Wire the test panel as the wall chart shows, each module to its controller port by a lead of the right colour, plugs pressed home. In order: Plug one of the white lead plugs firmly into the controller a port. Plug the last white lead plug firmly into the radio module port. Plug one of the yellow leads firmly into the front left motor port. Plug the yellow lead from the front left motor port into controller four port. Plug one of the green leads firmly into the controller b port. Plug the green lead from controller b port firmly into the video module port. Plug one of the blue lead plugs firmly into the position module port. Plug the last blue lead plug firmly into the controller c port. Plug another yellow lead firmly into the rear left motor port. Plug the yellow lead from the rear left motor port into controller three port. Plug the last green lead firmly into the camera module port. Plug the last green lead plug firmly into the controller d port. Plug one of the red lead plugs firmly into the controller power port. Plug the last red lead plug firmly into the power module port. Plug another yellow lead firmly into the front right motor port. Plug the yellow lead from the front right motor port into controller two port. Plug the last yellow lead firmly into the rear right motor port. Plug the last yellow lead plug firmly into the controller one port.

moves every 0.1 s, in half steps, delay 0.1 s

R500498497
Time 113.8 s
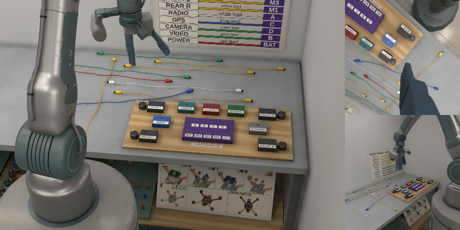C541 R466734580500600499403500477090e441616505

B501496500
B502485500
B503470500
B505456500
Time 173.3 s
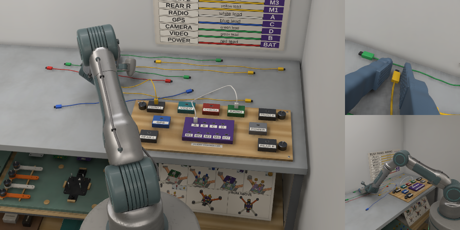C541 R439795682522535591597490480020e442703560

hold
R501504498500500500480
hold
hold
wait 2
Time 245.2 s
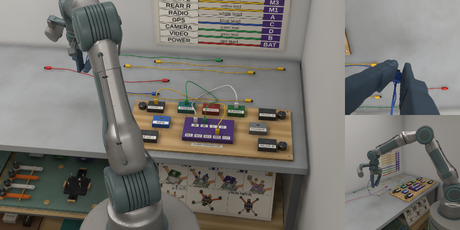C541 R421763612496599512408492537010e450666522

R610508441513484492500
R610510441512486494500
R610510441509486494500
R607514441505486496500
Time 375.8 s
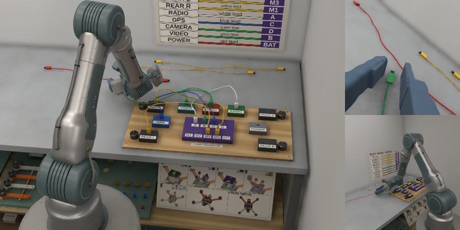C541 R445791637469549581590487542029e448675542

hold
hold
R495500496500500500496
R492504497500500500491
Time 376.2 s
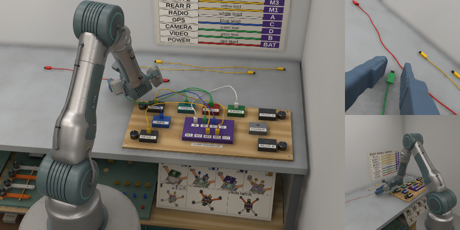C541 R445791637470549581590487542029e448675542

R491506496
R491506496
R494508498
R497512498
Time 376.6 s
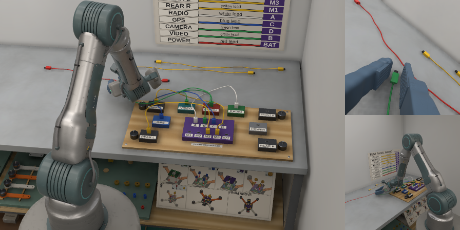C541 R444793637470550581590487542020e448676543

R498512499
R498510499
R498504499
R498504499498500499480
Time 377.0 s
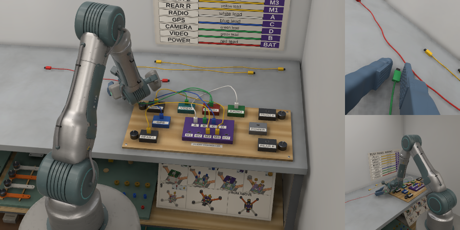C541 R444795637469549582590487542020e448678545

hold
hold
hold
hold
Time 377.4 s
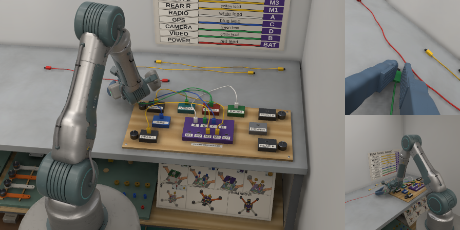C541 R443795637469550581590487542010e448678545

hold
hold
hold
R506482499498496499500
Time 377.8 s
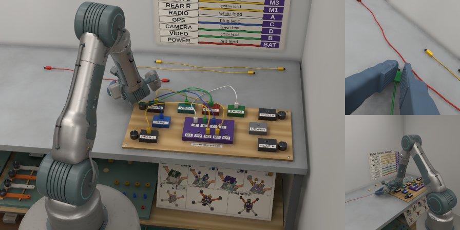C541 R443795637469550581590487542010e448678545

R513462500495492496500
R524448498491484496500
R532448497488478493500
R540454493484474491500
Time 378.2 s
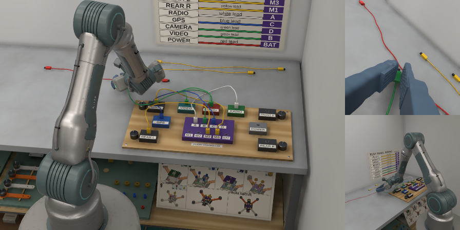C541 R447788637464554576586487550010e449674540

R544458488484474488500
R546458482484472485500
R548460476482468484500
R553462470480464480500
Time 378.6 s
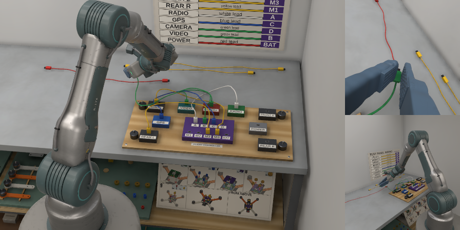C541 R457779634455566560572487568010e452671535

R558464466480460477500
R560466460481458476500
R563470457483458472500
R562472454486458472500
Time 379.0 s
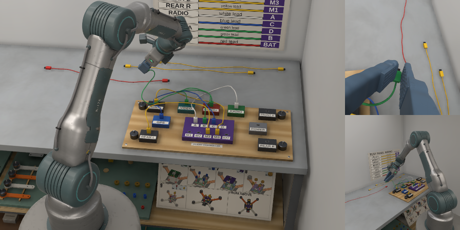C541 R470772627453581536547488587010e456672534

R561474453487456470500
R562476451490456470500
R561478453493456470500
R559480452496454469500
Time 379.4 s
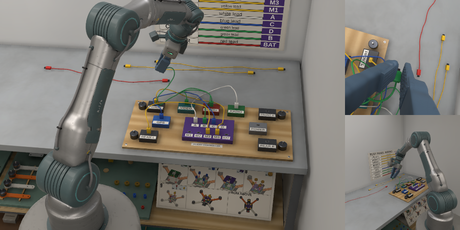C541 R484766618464592516515488598009e458673533

R559482452499454469500
R560484450501454468500
R560488450505454471500
R559490452506454472500
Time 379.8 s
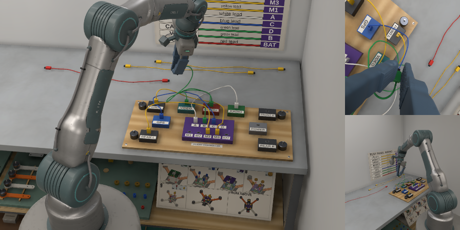C541 R498763608482598507479489597009e457671530

R557492451509456472500
R557492451511456473500
R555494451513454477500
R553498453514456478500
